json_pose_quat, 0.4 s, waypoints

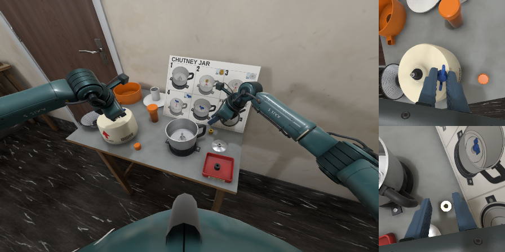R 603 -116 88, 27 48 -84, 88 -48 1, 33. L 564 246 170, 55 1 -84, -69 -56 -46, 15. Base. Head -1 44. Camera 111 -2 530, 72 -2 -70, -3 -100 0
{"right": {"position": [0.603, -0.116, 0.088], "rotation": [0.143, -0.822, -0.491, -0.249], "gripper": 0.033}, "left": {"position": [0.564, 0.246, 0.170], "rotation": [0.140, -0.847, 0.448, -0.249], "gripper": 0.015}, "base": [0.000, 0.000, 0.000], "head": [-0.025, 0.773]}

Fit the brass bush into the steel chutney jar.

{"right": {"position": [0.602, -0.118, 0.024]}, "left": {"gripper": 0.000}, "head": [-0.027, 0.772]}
